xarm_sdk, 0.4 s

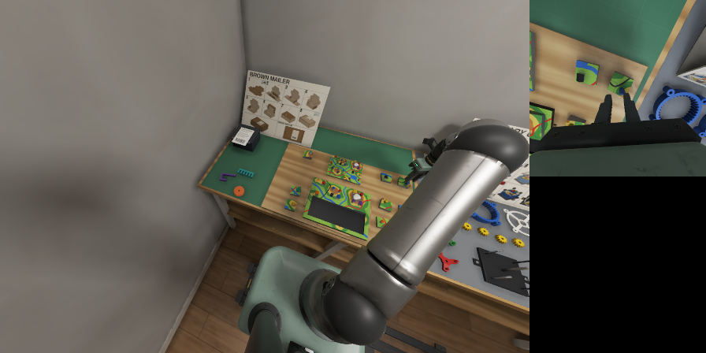R 617 -270 71, 0 1 -100, 41 -91 -1, 21. Base. Camera -2 175 724, 51 20 -84, 37 -93 0
arm.set_servo_cartesian([617.3, -269.9, 71.1, -179.5, 0.1, 24.2])
arm.set_gripper_position(159)
base.move(0.0, 0.0, 0.0)

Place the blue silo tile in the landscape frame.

arm.set_servo_cartesian([624.7, -275.9, 65.7, -180.1, 0.2, 25.0])
base.move(0.1, 0.1, 0.0)
